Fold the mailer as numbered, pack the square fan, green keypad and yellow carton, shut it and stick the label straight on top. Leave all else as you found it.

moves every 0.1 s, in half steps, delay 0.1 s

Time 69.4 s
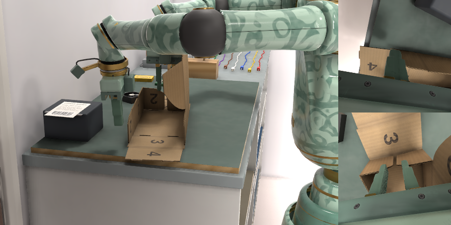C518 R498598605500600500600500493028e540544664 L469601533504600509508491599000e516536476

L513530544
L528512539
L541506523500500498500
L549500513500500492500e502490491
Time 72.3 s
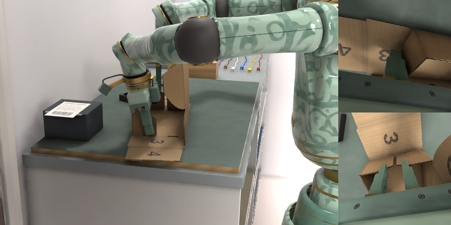C518 R498598605500600500600500493028e540544664 L488609546519598508507491599000e514539482

hold
hold
hold
L487464484503480493500
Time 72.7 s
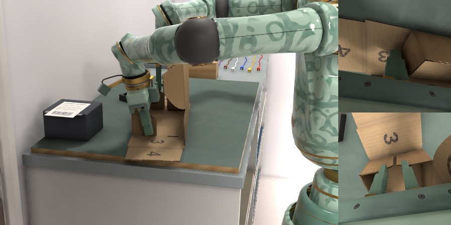C518 R498598605500600500600500493028e540544664 L487610546519598508507491599000e514539482

L475428466503458485500
L474410460504448481500
L483410467504446479540
L506410477503444475540e518448466
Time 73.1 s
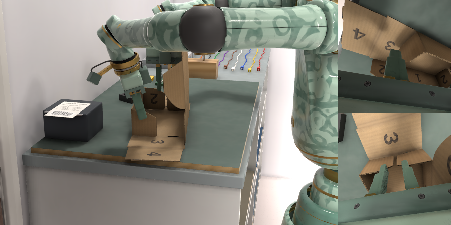C518 R498598605500600500600500493028e540544664 L483592539527594519470489595002e517531475

L528410486502442467540
L546414497501446463527
L556424505501450463500e524496457
L556454514502458469500e519520460
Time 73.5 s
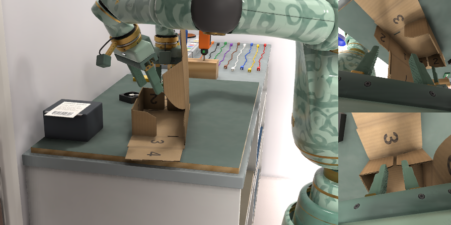C518 R498598605500600500600500493028e540544664 L491575537537587532436498577060e520523469

L550490519502470477500e515518471
L541522525500486488500e506518487
L532542526499496494460e498524498
L516534517502500498460e496516503
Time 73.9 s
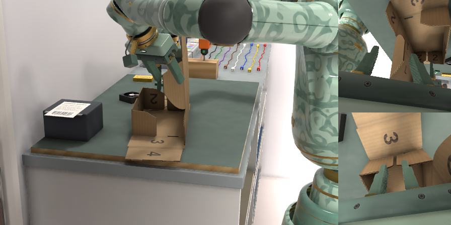C518 R498598605500600500600500493028e540544664 L502574541541582540423507564060e524526462

L503514507502500500460e500506500
L498504502500500500472
hold
hold
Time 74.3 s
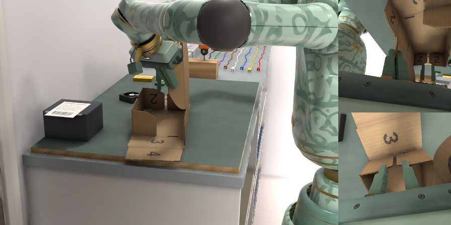C518 R498598605500600500600500493029e540543664 L503577543541581541423507563003e523528463

hold
hold
L501500496499500496500
L511500494514478489500
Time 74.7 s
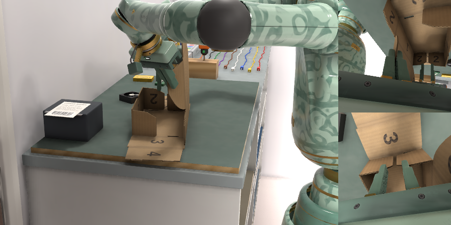C518 R498598605500600500600500493028e540543664 L503577543541581542422506563002e523529462

L522498490533454483500
L528496488549442480500
L526496489555440481500
L522498490550450486500
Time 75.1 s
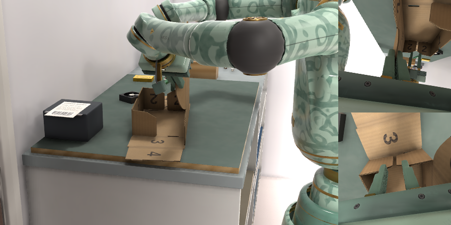C518 R498598605501600500600499493029e540543663 L507576542523558578404503526003e540538443

L517500491539462492500
L513500491533466494500
L513502491531468494500
L511502492526476495500
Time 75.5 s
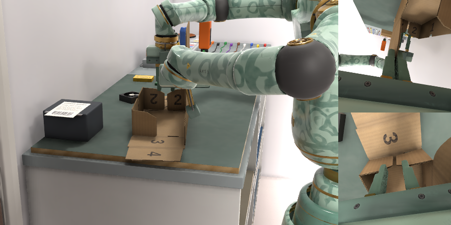C518 R498598605501600500600499493029e540543663 L510575542502536593400502501003e552542436

L509504492518482497500
L505504495514486497500
L505504495512486500500
L505504495514486499500
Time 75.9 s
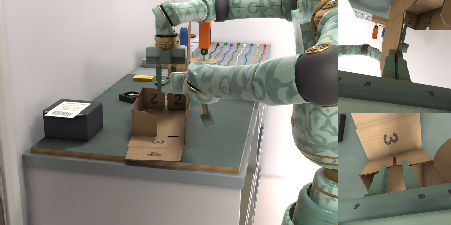C518 R498598605501600500600499493029e540543663 L512575542486524596401501486003e560544432

L505504495514486499500
L504504497514486499500
L504504497514484499500
L502504498514484497500
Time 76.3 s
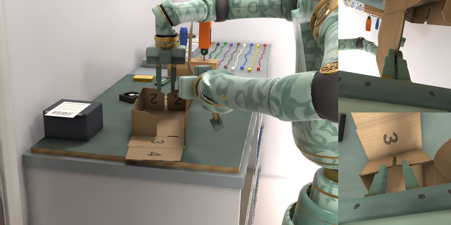C518 R498598605500600500600499493029e540543663 L513574542477516596403501477003e565550431

L499504494507508505500e517542505
L494508491493544516500e483550520
L500510490482560532500e469558528
L512512489479556549500
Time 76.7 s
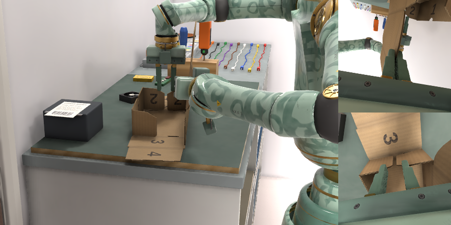C518 R498598605500600500600500493029e540544664 L513575542492514599401491493003e567559433

L522516490482546563500
L529518490485536568500
L513514491484520536500
L484502493481502485500
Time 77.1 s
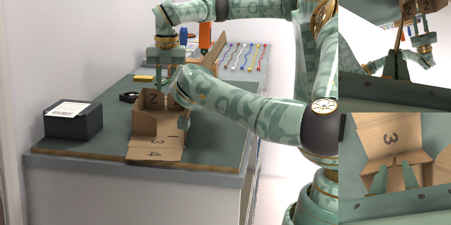C518 R498598605500600500600500493029e540544663 L519576541512525596416451524002e563566437

L464498495477492456500
L460498493476490448533
L470502494480494461500
L485502495488498482500
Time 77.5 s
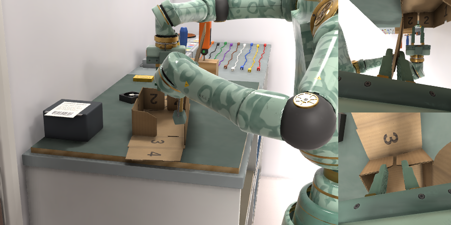C518 R498598605500600500600500493027e540544664 L512576541518535592405483525036e554564440

hold
hold
L493492477
L486476440
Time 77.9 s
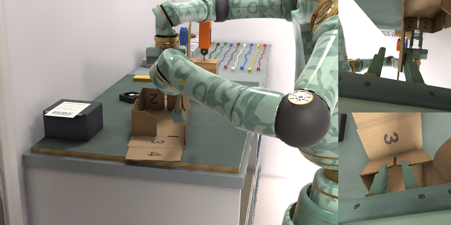C518 R498598605500600500600500493028e540544664 L512575539519536591404485525036e554562440

L486476440
L492488471
hold
hold
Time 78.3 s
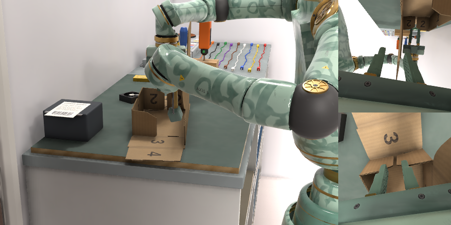C518 R498598605500600500600500493028e540544664 L510571531518536591404485525036e557558437

L498506500501502504464
L501532494497510527500
L504558489494520554500e513506495
L506570487493526567500
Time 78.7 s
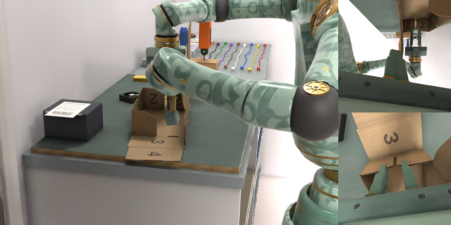C518 R498598605500600500600500493028e540544664 L510576530518540590409472530000e558559437

L505570485493526567500
L503570485493526567500
L504568487492526565500
L507564495492530563500
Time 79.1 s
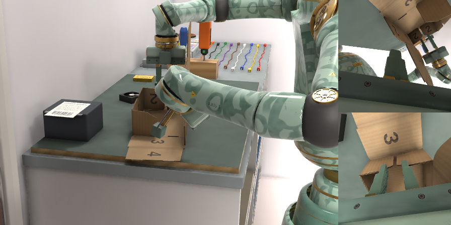C518 R498598605500600500600500493028e540544664 L512591526511552585442434548000e562561435

L511560504491534561500
L516556517489538559500
L514550532488536553500
L509536557492524534500
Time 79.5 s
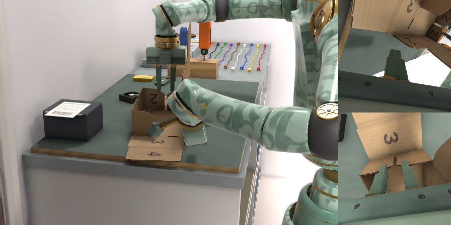C518 R498598605500600500600500493028e540544664 L515604528506561579490422562000e566567437

L498522572497512515500
L477510551498506500500
L459502520498504490500
L451500509498508480500
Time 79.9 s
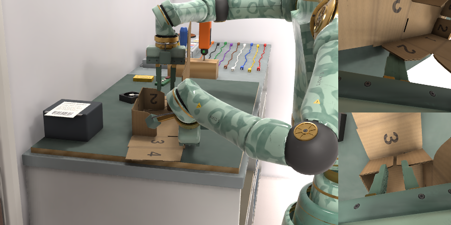C518 R498598605500600500600500493028e540544664 L512608540509564576503423564000e557578447

L450502516495510474500
L456504525477512476500
L462504534455512480500
L471504542444512486500
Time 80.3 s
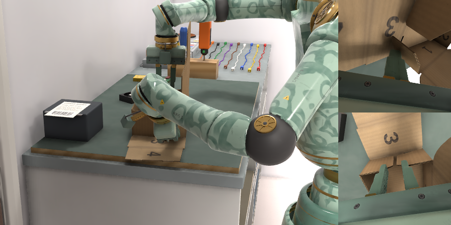C518 R498598605500600500600500493027e540544664 L503609545528573562497436577000e539576460

L482506546441512489500
L497506545444512493500
L507504546450510495500
L515504538463506499500
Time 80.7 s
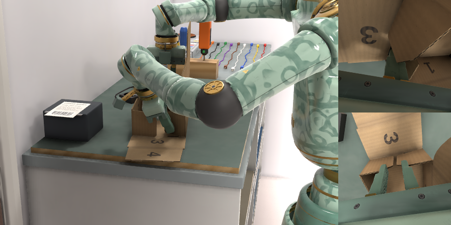C518 R498598605500600500600500493027e540544664 L502610555537589525502473596000e521566481

L521504533474504503500
L521504524484502503500
L517502515494500503500
L495502497506500501500
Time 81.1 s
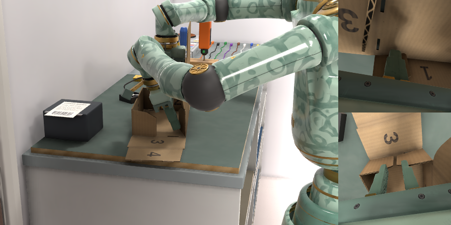C518 R498598605500600500600500493028e540544664 L506610560535593512504486599000e518563488

L473502477514498499500
L468498461513498502500
L477496454507498503500
L491494451501500506500
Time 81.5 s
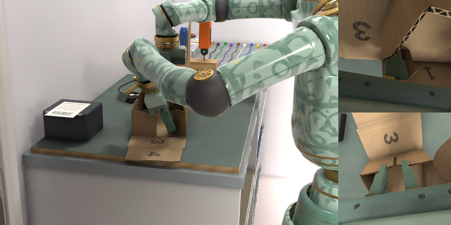C518 R498598605500600500600500493028e540544664 L502610554534592519503479598000e520565483

L496494450498500509500
L483496442493498518500
L469496437491498526540
L466496427491500528540
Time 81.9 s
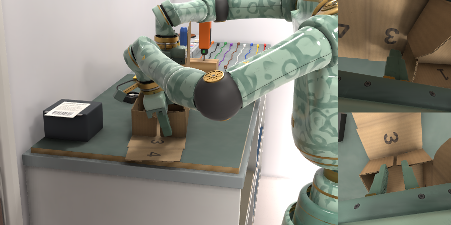C518 R498598605500600500600500493028e540544664 L499609542524596517505482598000e523563472

L468496419491500526540
L473498414490498524531
L480498420490498520500
L489500451494500511500
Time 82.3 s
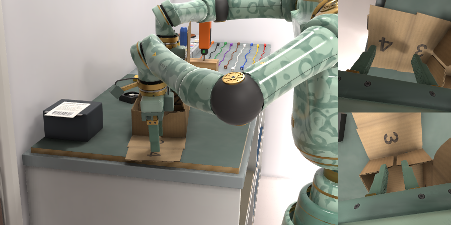C518 R498598605500600500600500493028e540544664 L492608522503599510507490599070e532560457

L495502485497500505500
L498502500
hold
L498504502
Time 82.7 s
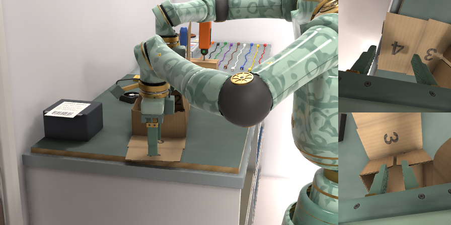C518 R498598605500600500600500493028e540544664 L492608520500600509507491599070e533560456

L498524502
L497540505500502498500
L498530513
L499508518
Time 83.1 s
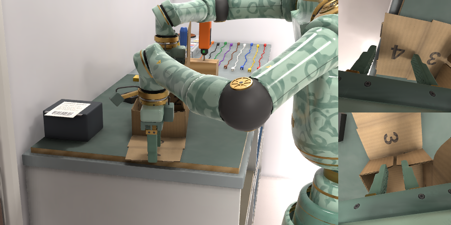C518 R498598605500600500600500493028e540544664 L492613521501600509508491599070e533563457

L498490513
L498478509502500500500
L498462509514500499500
L500450510530500498500
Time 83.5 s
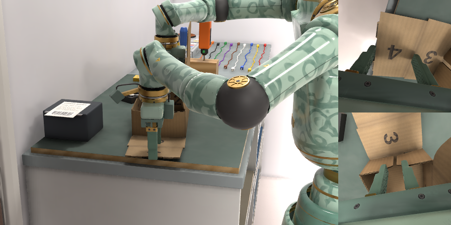C518 R498598605500600500600500493028e540544664 L492610522501600509507491599071e532562458

L501442514542500498500
L501438516552500496500
L501442516556500495500
L499452515556500495500
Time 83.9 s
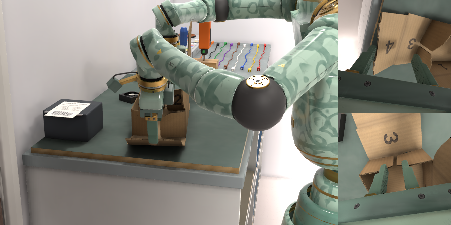C518 R498598605500600500600500493028e540544664 L492597524503591541507459591070e538560450

L498476513552500496500
L498502513544500498500
L499520518534500497500
L498526523524500497500
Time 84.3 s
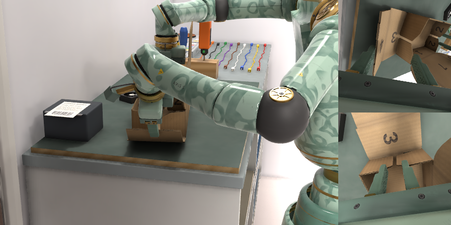C518 R498598605500600500600500493029e540544664 L492594527506569572505428569070e547565445

L500518522514500499500
L500504520504500499500
L500484522492500500500
L498472523482500501500
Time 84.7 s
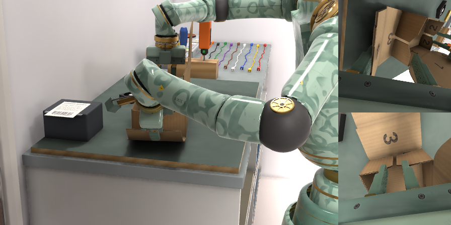C518 R498598605500600500600500493029e540544664 L493596531506565575505424565070e548568446

R498522502500500500500 L497478517
R498524502
hold
L496500503500500500500
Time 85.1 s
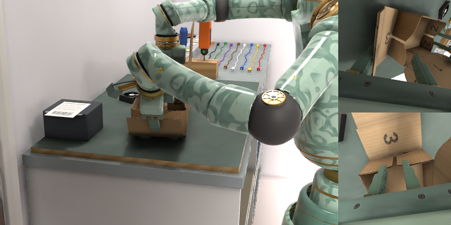C518 R498598605500600500600500493031e540544664 L493592533506571571506429570070e544565448

hold
L497498505498500500496
L498488519484500501500
L499476535470500502493
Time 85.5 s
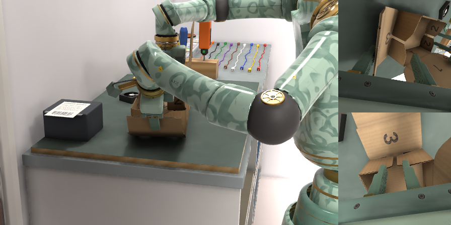C518 R498598605500600500600500493031e540544664 L493591535505574567506433574067e542564449

L501472549464500501500
L500472555460500502496
L500478561460500504500
L501486567460500504496
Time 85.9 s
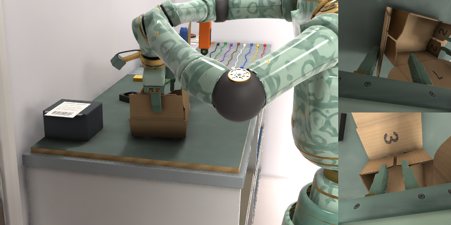C518 R498598605500600500600500493028e540544664 L494585546504591542507458590057e526556462

L503498569460500504500
L503508571460500502494
L504520573464500501500
L505530566470502502496
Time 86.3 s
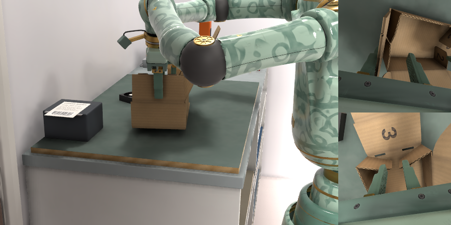C518 R498598605500600500600500493029e540544664 L495586559501599513507487599049e514546484

L503534548478502502500
L506538544485500499488
R500522502 L505544536489500496500
R502518502 L507548525493502493478
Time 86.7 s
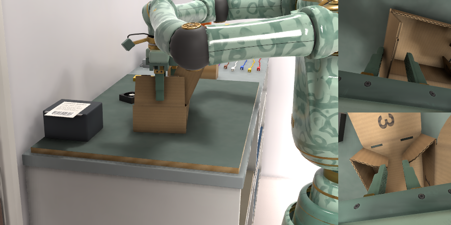C518 R498599605500600501600500493031e540544664 L495592566501600496507503600041e512544498

L508560511491502487500
R500518502 L509570494489500484490
R494504503500500500500 L494504503500500500490
L494502503506500501490
